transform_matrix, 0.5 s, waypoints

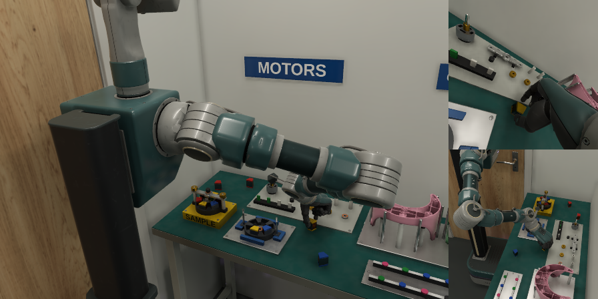R 453 -297 30, 5 -1 -100, 96 -28 5, 18, tips 15 24 124, 16 70 126, 6 44 74, -10 41 66, -21 39 59. Base. Camera -541 -541 737, 80 44 -41, 46 -89 -7
matrix: 0.276 0.960 0.045 0.453 0.961 -0.275 -0.009 -0.297 0.004 0.046 -0.999 0.030; gripper: 0.018; thumb: 0.015 0.024 0.124; index: 0.016 0.070 0.126; middle: 0.006 0.044 0.074; ring: -0.010 0.041 0.066; little: -0.021 0.039 0.059
base: 0.000 0.000 0.000

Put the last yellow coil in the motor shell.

matrix: 0.275 0.960 0.045 0.453 0.961 -0.275 -0.009 -0.297 0.004 0.046 -0.999 0.030; gripper: 0.007; thumb: 0.015 0.031 0.124; index: 0.016 0.060 0.126; little: -0.021 0.040 0.059
